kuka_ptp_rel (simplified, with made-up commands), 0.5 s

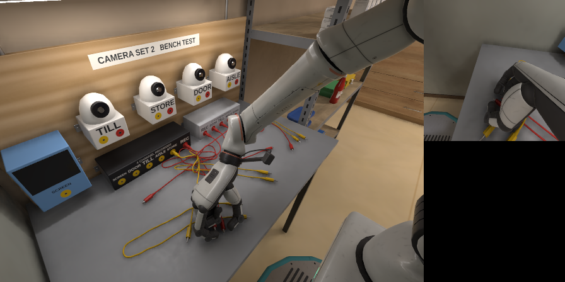R joints -3 23 122 33 70 -119, 409 186 801, -43 11 -90, 27 96 -1, 13, tips 26 42 155, 24 91 156, 9 62 105, -14 57 94, -30 56 84. Torso joints 439. Base. Camera 240 401 1344, 55 -55 -63, -71 -71 0

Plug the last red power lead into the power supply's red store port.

PTP_REL {A1 1.98, A2 2.74, A3 -3.95, A4 -2.41, A5 2.02, A6 -0.43}
GRIP(12.9)
